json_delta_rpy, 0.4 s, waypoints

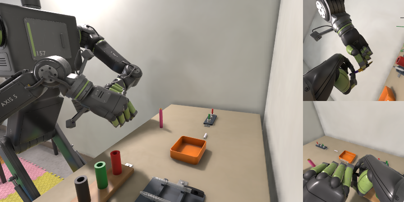R 481 -62 900, -9 55 -83, 99 13 -2, 0, tips 13 37 105, 19 56 108, 6 45 63, -10 43 56, -22 41 51. L 480 -34 929, 91 24 -33, -41 43 -81, 0, tips 15 -38 106, 19 -53 109, 7 -45 62, -10 -43 56, -22 -42 51. Base. Camera 786 -435 1087, -47 84 -27, 88 48 -4

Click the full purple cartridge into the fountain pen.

{"right": {"position": {"x": -2.0, "y": 6.6, "z": 4.0}, "rotation": {"roll": 0.3, "pitch": -0.3, "yaw": 0.4}, "thumb": {"thumb_x": 8.0, "thumb_y": 15.1, "thumb_z": -9.0}, "index": {"index_x": 3.7, "index_y": -16.0, "index_z": -11.9}, "middle": {"middle_x": 0.0, "middle_y": -0.7, "middle_z": -0.3}, "ring": {"ring_x": -0.1, "ring_y": 0.2, "ring_z": -0.3}, "little": {"little_x": 0.6, "little_y": -0.7, "little_z": -0.1}}, "left": {"position": {"x": 0.5, "y": -6.1, "z": -3.8}, "rotation": {"roll": -0.1, "pitch": 0.5, "yaw": 0.0}, "thumb": {"thumb_x": 7.1, "thumb_y": -24.8, "thumb_z": -18.6}, "index": {"index_x": 6.3, "index_y": 23.5, "index_z": -21.4}, "middle": {"middle_x": 0.0, "middle_y": 0.0, "middle_z": 0.1}, "ring": {"ring_x": -0.1, "ring_y": 0.1, "ring_z": -0.3}, "little": {"little_x": 0.5, "little_y": 0.0, "little_z": 0.2}}, "base": {"forward": 0.0, "left": 0.1, "turn_left": 0.0}}
